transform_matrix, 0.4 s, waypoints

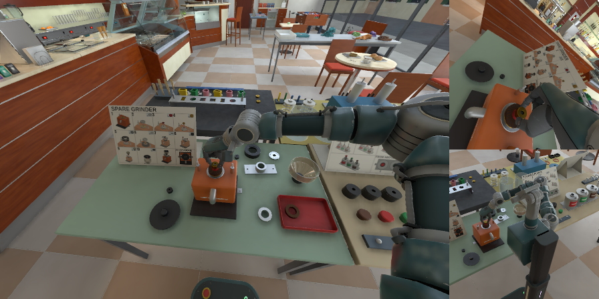R 481 78 189, 0 -1 -100, 31 95 -1, 9, tips 16 30 124, 16 64 126, 6 45 63, -10 43 56, -22 42 51. Base. Head 6 46. Camera 134 7 632, 69 7 -72, 10 -99 0
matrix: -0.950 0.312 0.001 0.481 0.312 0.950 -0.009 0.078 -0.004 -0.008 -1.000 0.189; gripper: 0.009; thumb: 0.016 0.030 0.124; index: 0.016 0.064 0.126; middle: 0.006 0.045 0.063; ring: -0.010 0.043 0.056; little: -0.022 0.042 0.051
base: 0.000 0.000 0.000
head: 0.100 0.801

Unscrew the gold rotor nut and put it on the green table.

matrix: -0.940 -0.342 -0.006 0.481 -0.342 0.940 -0.004 0.079 0.007 -0.001 -1.000 0.190; gripper: 0.000; thumb: 0.015 0.046 0.119; index: 0.019 0.043 0.118
